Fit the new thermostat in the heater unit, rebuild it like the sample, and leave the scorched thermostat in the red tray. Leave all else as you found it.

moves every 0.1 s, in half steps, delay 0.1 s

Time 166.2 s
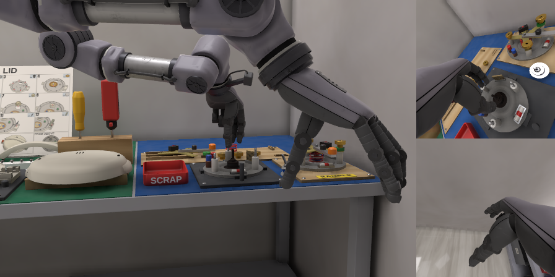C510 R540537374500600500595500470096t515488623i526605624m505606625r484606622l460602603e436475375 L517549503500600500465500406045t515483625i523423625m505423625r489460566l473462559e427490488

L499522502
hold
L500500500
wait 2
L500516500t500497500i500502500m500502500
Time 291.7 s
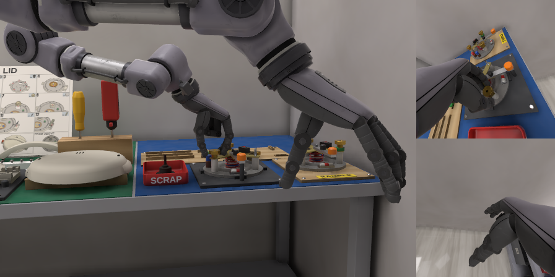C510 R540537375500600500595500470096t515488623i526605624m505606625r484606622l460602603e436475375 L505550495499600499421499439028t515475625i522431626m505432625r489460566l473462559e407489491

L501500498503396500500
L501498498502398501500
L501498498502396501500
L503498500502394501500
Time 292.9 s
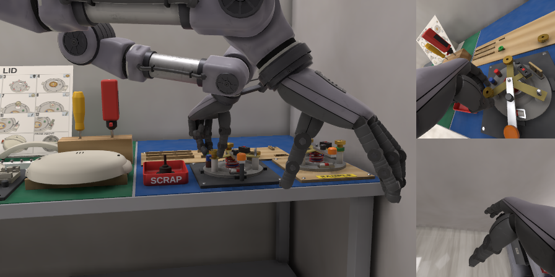C510 R541537375500600500595500470096t515488623i526605624m505606625r484606622l460602603e436475375 L505550495500600500561500421028t515475625i522431626m505432625r489460566l473462559e441488477

hold
L501500498
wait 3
Lt500497500i500504500m500502500
Lt500494500i499506500m500505500
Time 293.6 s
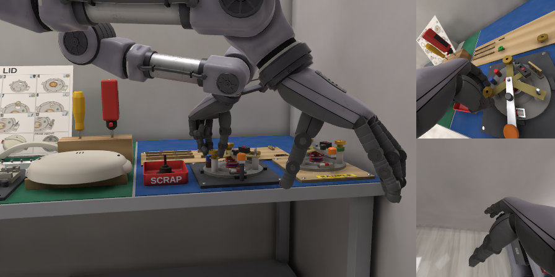C510 R541537375500600500595500470096t515488623i526605624m505606625r484606622l460602603e436475375 L505550494500600500561500421027t515474625i522432626m505432625r489460566l473462559e441488477

L500500500501502498500i499506500
Lt500499500i500501500m500505500
L500500500500502500500m500505500
L500500500500504500500t500497499i500504499m500500499
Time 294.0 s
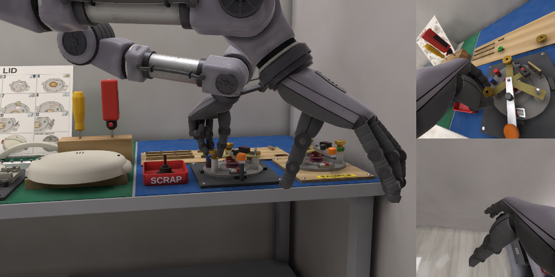C510 R541537375500600500595500470096t515488623i526605624m505606625r484606622l460602603e436475375 L505550494500600500560500420021t515472625i522434626m505437626r489460566l473462559e441488477

L500500500500510500500t501492498i499506499m500501499
L500500500500522500500t501488497i499508498m500503498r500500497l500500497
L500502500500556500500
L500502500500586500500r500500497
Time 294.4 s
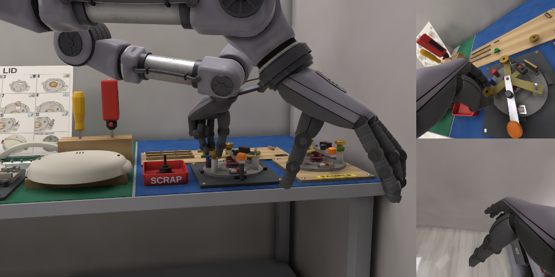C510 R541537375500600500595500470096t515488623i526605624m505606625r484606622l460602603e436475375 L506550494500600500542500409019t515471624i522436626m505437625r489460563l473462557e436490476

L498500499500602500500r500500497l500500498
L498500499500606500500t501489497m500504499l500500498
L498500499500602500500t501487497i499508498r500500497l500500498
L500500500498604499500t501486496i499509497m500505498r500499497l500499498
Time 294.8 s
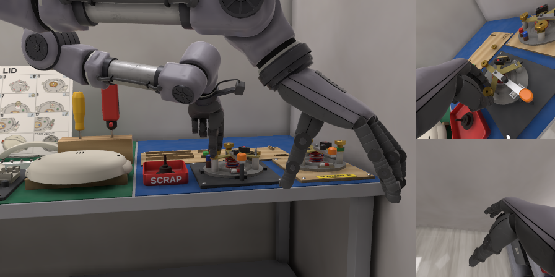C510 R541537375500600500595500470096t515488623i526605624m505606625r484606622l460602603e436475374 L505550494499600500467500406019t515470624i522435626m505437625r489460560l473462555e417491481

L500500500498604499500l500499498
L500500500500604497500r500499498l500499498
L500500500498606499500r500499498l500499498
L498500499498606499500
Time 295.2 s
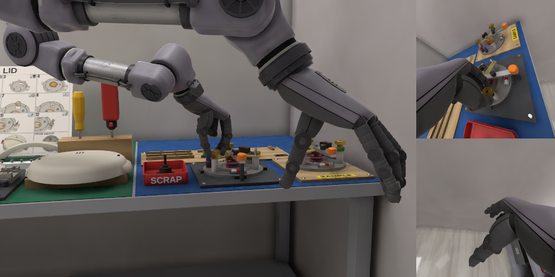C510 R540537375500600500595500470096t515488623i526605624m505606625r484606622l460602603e436475374 L505550495499600501410500456018t515470624i522435626m505437625r488458557l472461552e404487497

L498500499498604499500
L498500499497604500500
L500500500497600500500
L500500500497600500500
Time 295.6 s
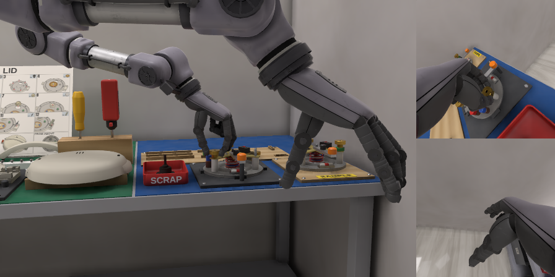C510 R541537375500600500595500470096t515488623i526605624m505606625r484606622l460602603e436475375 L505550495500600501405500532018t514470624i522435626m505437625r488458556l472460551e407478518

L498502499499598502500
L498502499499598502500
L498500499498600503500
L498500499498604503500
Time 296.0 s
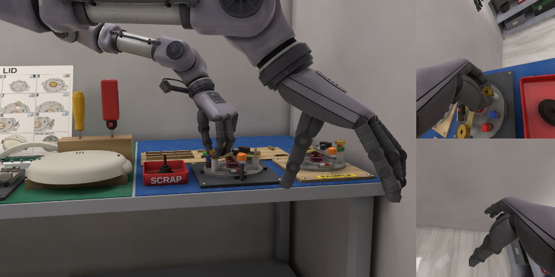C510 R541537375500600500595500470096t515488623i526605624m505606625r484606622l460602603e436475375 L506550495500600501452499588018t514470624i522436625m505437625r488458556l472460551e422471529

L498500499499604502500
L498500499499606502500
L498502499500604503500
L498500499502606501500
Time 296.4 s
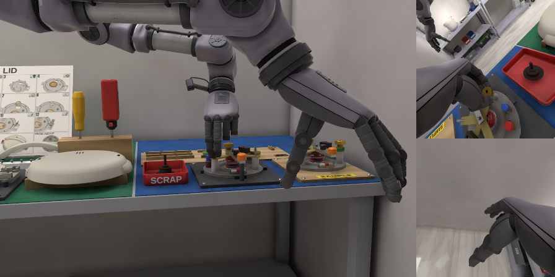C510 R541537375500600500595500470096t515488623i526605624m505606625r484606622l460602603e436475375 L506550495501600500528500596018t514470624i522436625m505438625r488458556l472460551e440476518

L498500499502604501500
L498502499502602501500
L498500499503568502500
L498500499503530502500
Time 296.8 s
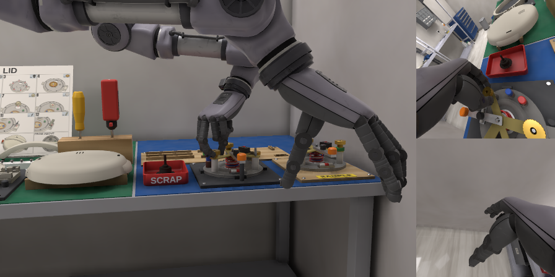C510 R541537375500600500595500470096t515488623i526605624m505606625r484606622l460602603e436475375 L506550494500600499582500558018t515471624i522436625m505438624r488458556l472460551e452480502

hold
hold
Lt501488497i499507498r500499499l500499500
L497500500501494498500t500495499i500503499m500501499r500499500
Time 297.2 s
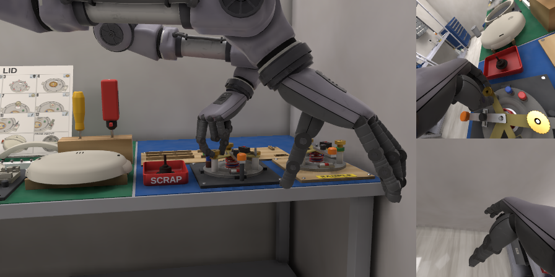C510 R541537375500600500595500470096t515488623i526605624m505606625r484606622l460602603e436475375 L506550494500600500583501555019t515471624i522436625m505438624r488458556l472460551e453480501

L497500500501486498500t500501500i500499500m500499500r500501500l500501500
L499502502502472501500r500501501l500501500
L499502502502438501500i500499500m500499500
L499502502501406498500t501500500i500499500m500499500
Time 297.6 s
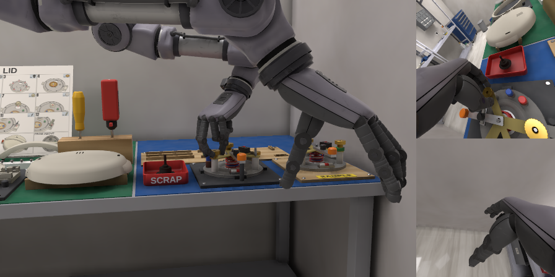C510 R541537374500600500595500470096t515488623i526605624m505606625r484606622l460602603e436475374 L506550494500600500567500574022t514473625i522435625m505437624r488458557l472461551e449479507

L498500503501392498500t501501500i500497500m500497500
L499500502498388499500t501503500m500497500
L500500500497388498500t500502500m500497500
L500500500498388499500i500499500r500501502l500500502
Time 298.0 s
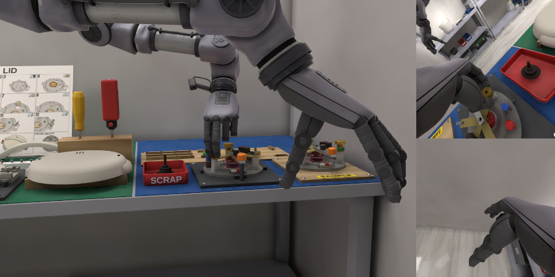C510 R541537375500600500595500470096t515488623i526605624m505606625r484606622l460602603e436475374 L505551495499600501492499600027t515475625i522432625m505434625r488458557l472461551e432473525

L500500500500392497500t500499500r500501505l500501504
L501500498500394497500r500501505l500501505
L500498497498396496500r500501506l500501505
L500496497499398494500m500499501l500501504
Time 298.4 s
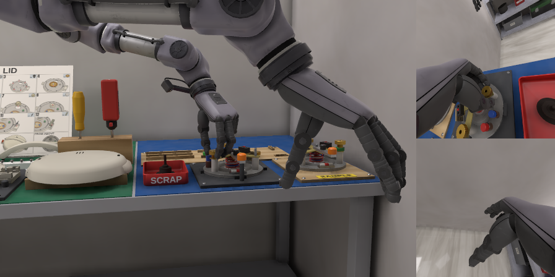C510 R541537375500600500595500470096t515488623i526605624m505606625r484606622l460602603e436475374 L505551495498600500423498564027t515475625i522432625m505432625r489460563l473462557e414474526

L500498497501398496500r500500503
L502498497502398497500
L502498497502394497500r500500501
L501498498502390497500
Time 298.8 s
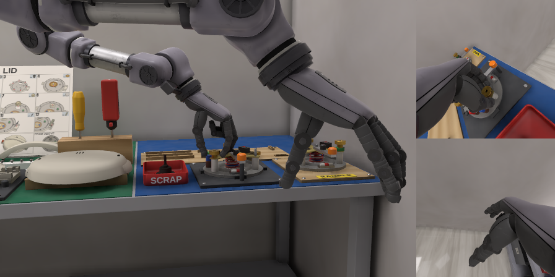C510 R540537375500600500595500470096t515488623i526605624m505606625r484606622l460602603e436475375 L505551495499600499400499492028t515475625i522432625m505431626r489460566l473463559e404483508

L501498498501388498500
L501498498501390498500
L503498500504390498500
L503498500503388500500
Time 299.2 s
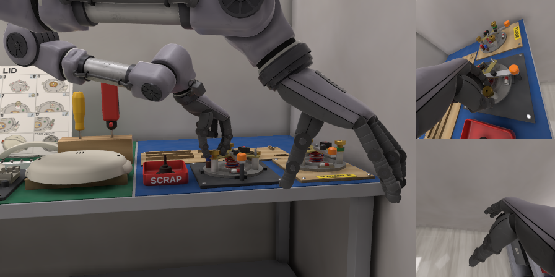C510 R540537375500600500595500470096t515488623i526605624m505606625r484606622l460602603e436475375 L505551495499600499438499421028t515475625i522432625m505431626r489460566l473463559e410490487

L501496498503390500500
L501496498503388500500l500500501
L501498498503388500500
L503498500502390501500
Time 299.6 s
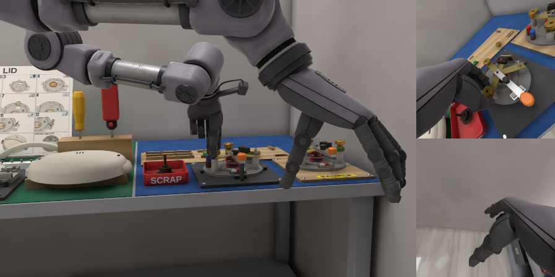C510 R541537374500600500595500470096t515488623i526605624m505606625r484606622l460602603e436475375 L505551494501600499516499401028t515475625i522432625m505431626r489460566l473463560e428491477

L502496501502416501500
L503496502502462501500
hold
hold
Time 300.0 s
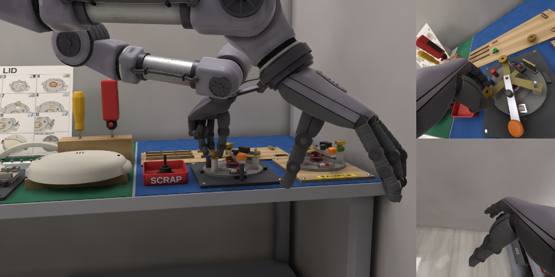C510 R540537375500600500595500470096t515488623i526605624m505606625r484606622l460602603e436475375 L505551494500600500551500414028t515475625i522432625m505431626r489460566l473463560e438489477

hold
hold
Lt500497500i500502500m500503500
Lt500494500i500505500m500506500
Li500505500
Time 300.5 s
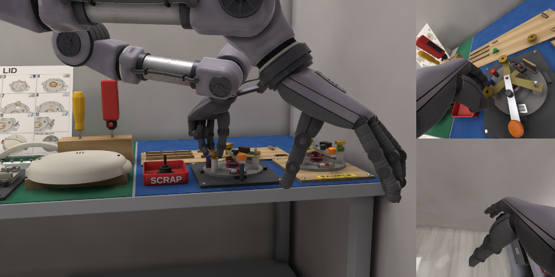C510 R541537375500600500595500470096t515488623i526605624m505606625r484606622l460602603e436475375 L505551494500600500551500414025t515473625i522433625m505433626r489460566l473463560e438489477

L500500500500502500500t500499500i499506500m500506500
Lt500500499i500501499m500503499
L500500500500504500500t500493498i500503499l500500499
L501500498500512500500t501486497i500505499m500503498r500500497l500500498
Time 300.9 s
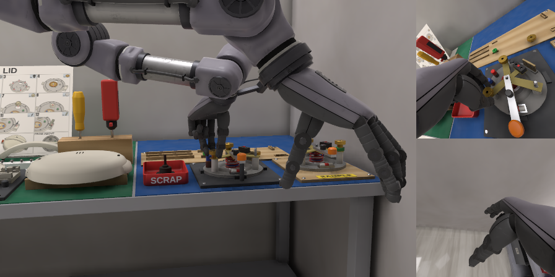C510 R540537375500600500595500470096t515488623i526605624m505606625r484606622l460602603e436475375 L505551495500600500550500413021t515473625i522436625m505438626r489460566l473463560e438489477

L498500499500524500500t501483496i499507498m500505497l500500497
L499500502500556500500t501485496m500506497r500500497
L499500502500590500500t501486496i499508497r500500497l500500498
L499500502500608500500l500500498
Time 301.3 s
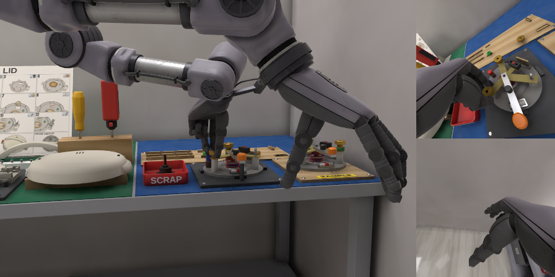C510 R541537374500600500595500470096t515488623i526605624m505606625r484606622l460602603e436475374 L506551494500600500520500402018t515470625i522436625m505437625r489460562l473463557e428491477

L499500502501610498500r500500497l500500498
L500500500501612498500
L500500500500612500500r500499497l500499498
L500498500498610499500
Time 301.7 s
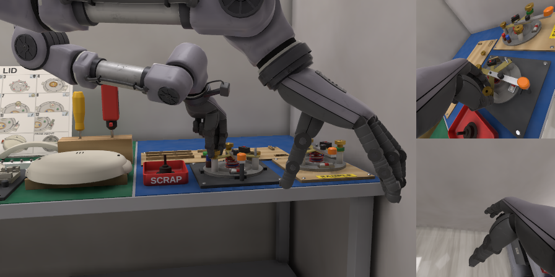C510 R540537375500600500595500470096t515488623i526605624m505606625r484606622l460602603e436475374 L505551494499600500442500419018t515470624i522435625m505437625r489460559l473462555e409490488

L500500500498610499500
L500500500498612499500t501487496r500499498l500499498
L500498500498612499500
L500500500498606499500
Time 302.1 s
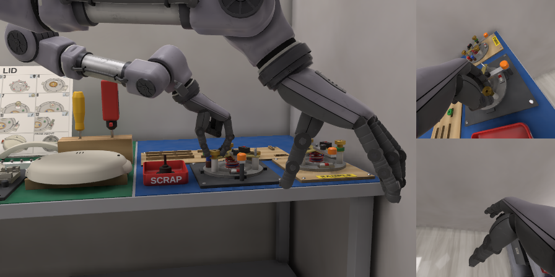C510 R540537375500600500595500470096t515488623i526605624m505606625r484606622l460602603e436475375 L505551495499600501401499488018t515470624i522435625m505437625r488458556l473461552e404483508

L500500500497604500500
L500500497497600500500r500499500l500499499
L498500499499600502500
L498500499498602503500
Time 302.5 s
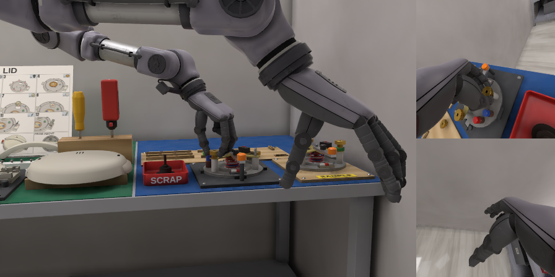C510 R541537375500600500595500470096t515488623i526605624m505606625r484606622l460602603e436475375 L505551495500600501420499560018t515470624i522435625m505437625r488458556l472460551e414474526

L498500499498608503500
L498500499499610502500
L498500499499610502500
L498500499499612502500
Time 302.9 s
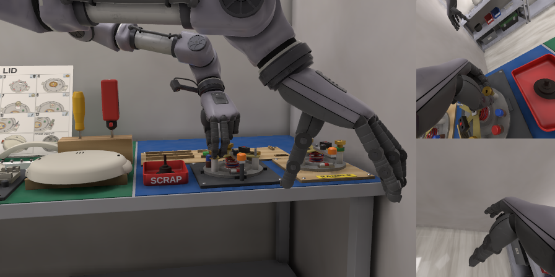C510 R541537375500600500595500470096t515488623i526605624m505606625r484606622l460602603e436475375 L506551495501600501488499599018t517470624i522435625m505438625r488457556l472460551e433474524

L500500497499612502500
L498500499500612503500t497487496
L500500497502610501500
L500498497503582502500
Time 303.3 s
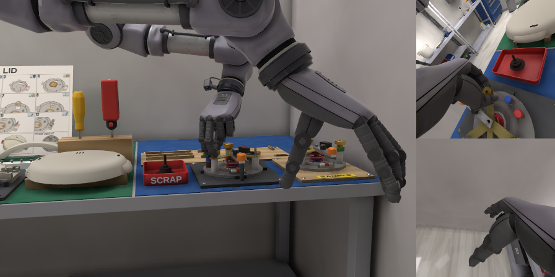C510 R541537375500600500595500470096t515488623i526605624m505606625r484606622l460602603e436475375 L505551495501600499565500576018t519470624i522437625m505437625r488457556l472460551e449479506

L501498496503538502500
Lt495486496i500505499
hold
Lt495486496
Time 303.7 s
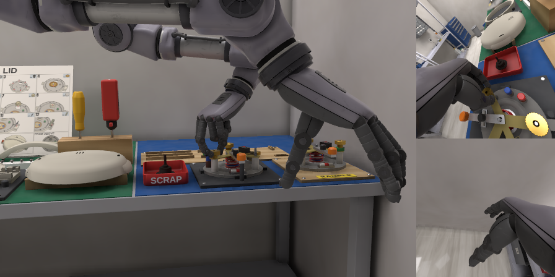C510 R540537375500600500595500470096t515488623i526605624m505606625r484606622l460602603e436475375 L505550495500600500583500556018t518471624i522438625m505438625r488457556l472460551e452480501

Lt498493498i500502499m500503499
Lt501500500i500500499m500501500
Li500499500m500499500
Lt499500500i500499500
Lt499500500i500499501m500498500
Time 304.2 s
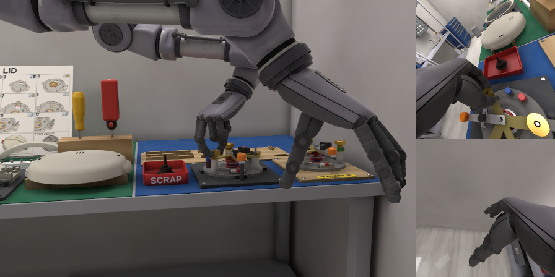C510 R541537375500600500595500470096t515488623i526605624m505606625r484606622l460602603e436475375 L505550494500600500583500556022t519473625i522436625m505437625r488457556l472460551e452480501

Lt499501500i500498500m500498500
Lt499504499i500496500m500496500
hold
Li500498500
Lt498500500i500499500m500498500r500502504l500502504
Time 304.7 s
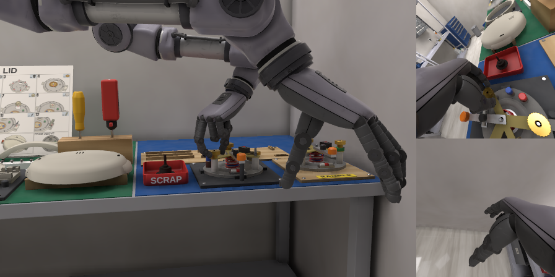C510 R541537375500600500595500470096t515488623i526605624m505606625r484606622l460602603e436475375 L505550494500600500583500556029t518477624i522432625m505433625r488457556l472460551e452480501

Li500499500m500498500r500501505l500501504
Lt498499500i500498500r500501505l500501505
L502486501500494500500r500501506l500501505
L502466501500486500500t499500500
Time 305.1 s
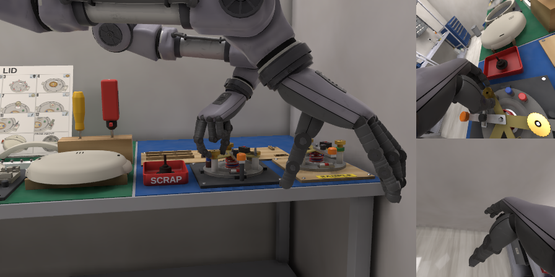C510 R540537374500600500595500470096t515488623i526605624m505606625r484606622l460602603e436475375 L505549494500600500582500557030t516476624i522431625m505431625r489459562l473462557e452480502

L500454510500466500500r500501504
L497456520498440499500l500500501
L496468529498420499500
L495484536497406500500
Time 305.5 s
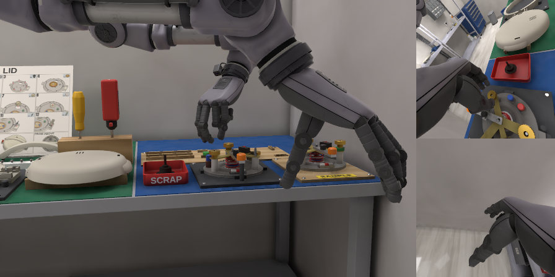C510 R541537375500600500595500470096t515488623i526605624m505606625r484606622l460602603e436475374 L505541498500600501553499585031t515476624i523430625m505431625r489460566l473462559e444474520

L496496539497400500500
L496500542498400499500
L497500540498402499500
L496502542498398499500
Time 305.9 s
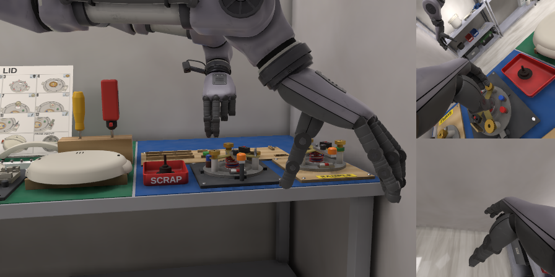C510 R541537375500600500595500470096t515488623i526605624m505606625r484606622l460602603e436475374 L504540507499600501482499598031t515476624i523430625m505431625r489460566l473462559e431458541

L497502538500406497500
L496502535500416497500
L499500532500426497500
L500500530500428497500
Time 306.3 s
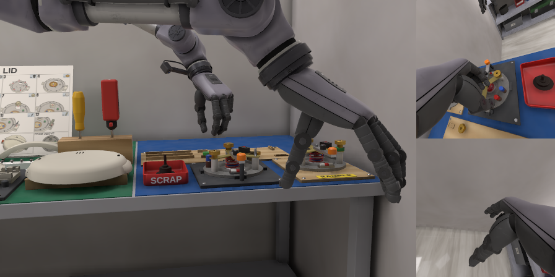C510 R541537375500600500595500470096t515488623i526605624m505606625r484606622l460602603e436475374 L503540514498600500427499568031t515476624i523430625m505431625r489460566l473462559e421448548

L498500526500430497500
L497500528500428497500
L497500530501424498500
L498502533501422498500
